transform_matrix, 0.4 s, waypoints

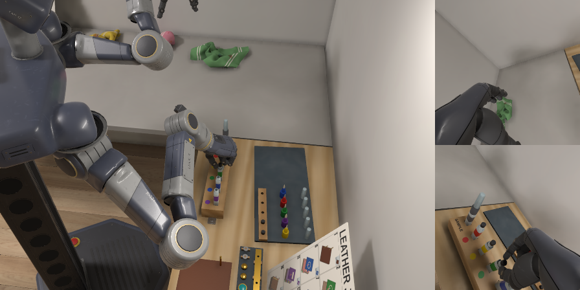R 437 -164 115, 0 0 -100, 100 -2 0, 6, tips 15 32 124, 16 60 125, 7 45 63, -10 43 56, -22 42 51. L 478 262 381, 0 0 -100, -100 0 0, 96, tips 15 12 123, 21 -106 124, 4 -106 125, -13 -107 122, -28 -104 102. Base. Camera 97 -908 1041, 28 63 -72, 91 -40 0
right matrix: 0.020 1.000 -0.004 0.437 1.000 -0.020 -0.003 -0.164 -0.003 -0.004 -1.000 0.115; gripper: 0.006; thumb: 0.015 0.032 0.124; index: 0.016 0.060 0.125; middle: 0.007 0.045 0.063; ring: -0.010 0.043 0.056; little: -0.022 0.042 0.051
left matrix: -0.001 -1.000 -0.001 0.478 -1.000 0.001 0.001 0.262 -0.001 0.001 -1.000 0.381; gripper: 0.096; thumb: 0.015 0.012 0.123; index: 0.021 -0.106 0.124; middle: 0.004 -0.106 0.125; ring: -0.013 -0.107 0.122; little: -0.028 -0.104 0.102
base: 0.000 0.000 0.000

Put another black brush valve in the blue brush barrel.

right matrix: 0.020 1.000 -0.004 0.439 1.000 -0.020 -0.003 -0.166 -0.003 -0.004 -1.000 0.120; gripper: 0.010; thumb: 0.015 0.029 0.124; index: 0.015 0.064 0.126; middle: 0.007 0.044 0.071; ring: -0.010 0.041 0.062; little: -0.022 0.040 0.055
left matrix: -0.001 -1.000 -0.001 0.478 -1.000 0.001 0.000 0.263 0.000 0.001 -1.000 0.381
